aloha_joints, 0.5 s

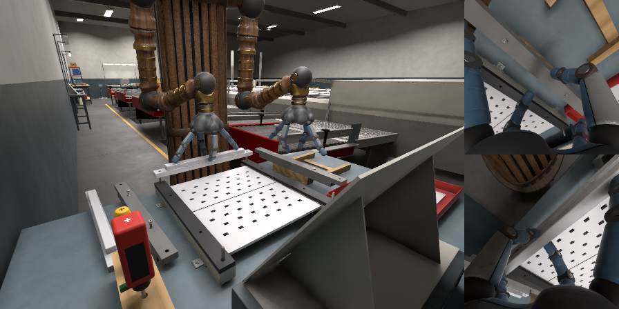R joints -10 -19 -17 126 -6 -107 14, 341 -78 118, 1 0 -100, 98 18 1, 18, tips 0 -19 178, 139 0 163, 0 19 179, -138 0 164. L joints 6 -11 1 123 0 -112 -86, 434 282 137, 0 0 -100, -19 98 0, 54, tips 0 36 179, 144 0 160, 0 -37 179, -140 0 163. Torso joints 572. Base. Camera 1144 -321 420, -86 38 -33, 40 92 0
[0.098, -0.192, 0.017, 2.150, 0.005, -1.954, -1.496, 0.28, 0.000, 0.036, 0.179, 0.144, 0.000, 0.160, 0.000, -0.037, 0.179, -0.140, 0.000, 0.163, -0.180, -0.338, -0.292, 2.206, -0.107, -1.870, 0.243, 0.09, 0.000, -0.019, 0.178, 0.139, 0.000, 0.163, 0.000, 0.019, 0.179, -0.138, 0.000, 0.164, 0.572, 0.000, 0.000, 0.000]

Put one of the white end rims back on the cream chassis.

[0.098, -0.192, 0.017, 2.150, 0.005, -1.954, -1.496, 0.27, 0.000, 0.037, 0.178, 0.146, 0.000, 0.157, 0.000, -0.038, 0.179, -0.146, 0.000, 0.157, -0.180, -0.340, -0.292, 2.197, -0.107, -1.858, 0.243, 0.01, 0.000, 0.003, 0.164, 0.132, 0.000, 0.168, 0.000, -0.015, 0.155, -0.131, 0.000, 0.169, 0.572, 0.000, 0.000, 0.000]
